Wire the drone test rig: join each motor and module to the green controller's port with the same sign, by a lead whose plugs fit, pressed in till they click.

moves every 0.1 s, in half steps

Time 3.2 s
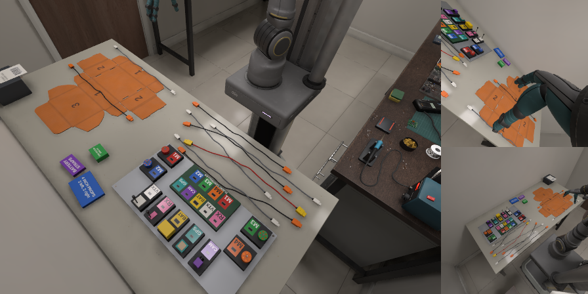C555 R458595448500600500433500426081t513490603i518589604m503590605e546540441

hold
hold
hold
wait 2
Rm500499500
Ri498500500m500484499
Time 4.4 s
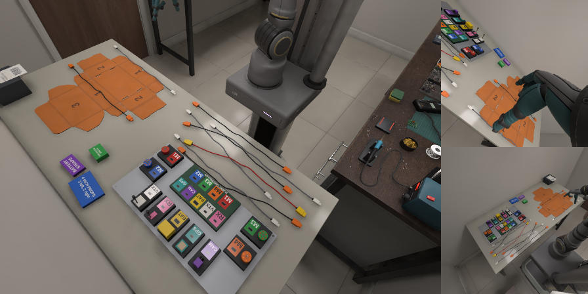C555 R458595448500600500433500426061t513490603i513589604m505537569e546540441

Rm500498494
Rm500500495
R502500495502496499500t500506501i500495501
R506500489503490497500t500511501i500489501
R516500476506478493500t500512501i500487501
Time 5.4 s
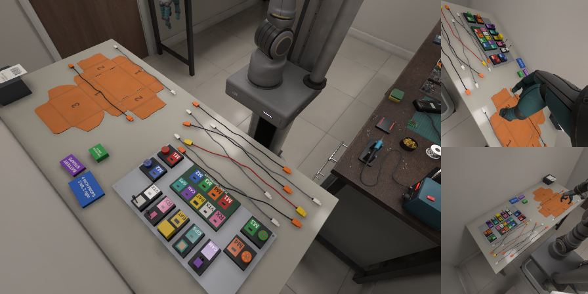C555 R467597438509599512463515408024t513513605i513563605m505537562e545539440

R543534438521436478500t500509500i500495500
R544536440519436479500t500508500i500495500
R542540440519438479500t501514496i502484495m500500499
R543542442518438477500t500501500i500498500m500500501
R541544443518438477500t501508498i501493498m500500501
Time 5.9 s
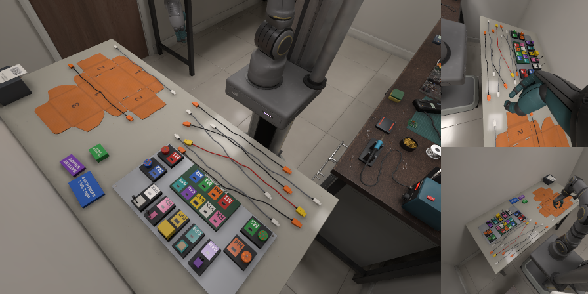C555 R476605426514594532511531405002t513528603i514548603m505537562e540540435

R541546443518438477500t502523490i503481490m500500498
R541548443519438479500t500497501i499505501m500501500
R542548445519438479500m500500501
R541550448518438477500t499490503m500500501
R541550449518436477500
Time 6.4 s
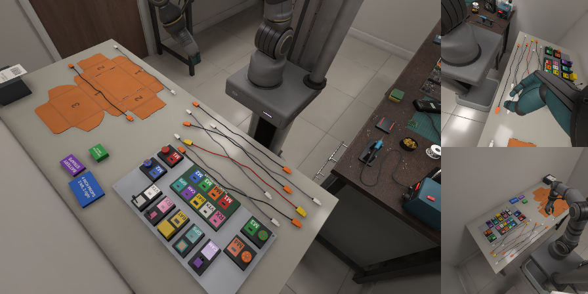C555 R485615415509586550556537426007t513526604i513553605m505537562e535541427

R539554450518436477500
R539554448516438478500t500499500
R539556450516438478500
R539556450516438478500
R538558453516436478500
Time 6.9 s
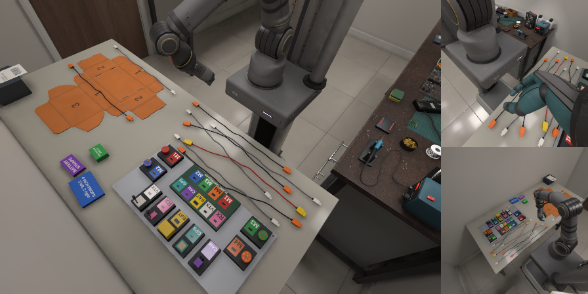C555 R493626405496578563588532465009t513524604i513555605m505537562e530545415

R539560455516436478500
R537562455516436478500
R538564457515438478500
R538566457515438478500
R537570460515438478500
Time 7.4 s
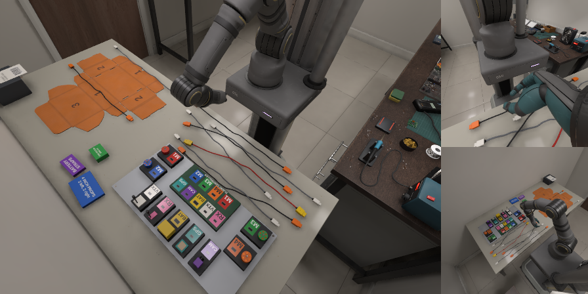C555 R500639396478572566598518512009t513524604i513555605m505537562e527553402

R537574460515436478500e509554426
R533578462514436477500
R531580467514440477500
R527580471511446480500
R519574479509460485500
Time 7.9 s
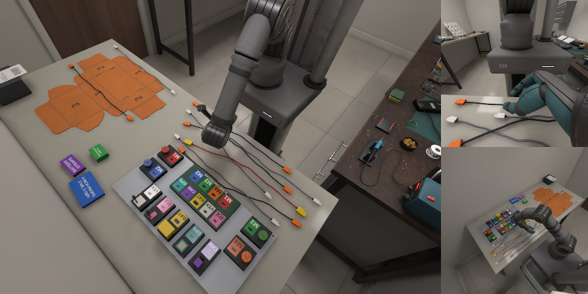C555 R507656388461570560584499555009t513524604i513555605m505537562e529565387

R513562486505474491500
R506542493502486495500
R502524499
R500512500
hold
